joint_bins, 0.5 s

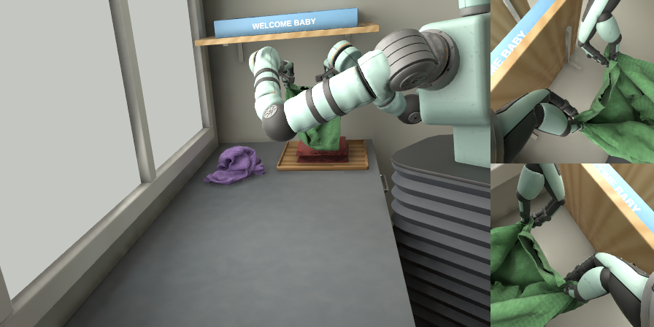R joints 54 -9 -36 100 17 -165 114, 495 -35 1059, 37 -45 -81, 72 -41 56, 0, tips 10 35 104, 19 45 106, 4 51 105. L joints 56 38 -25 91 100 -59 -21, 597 59 1060, 37 -44 -82, -25 80 -55, 0, tips 14 -34 105, 18 -46 106, 3 -39 106. Torso joints 250. Base. Camera -448 1061 1290, 75 -57 -32, -63 -77 -9

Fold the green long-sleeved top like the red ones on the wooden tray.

129 126 128 128 128 129 127 0 128 128 128 128 128 128 128 128 128 126 131 129 131 129 128 129 0 128 128 128 128 128 128 128 128 128 128 128 128 128
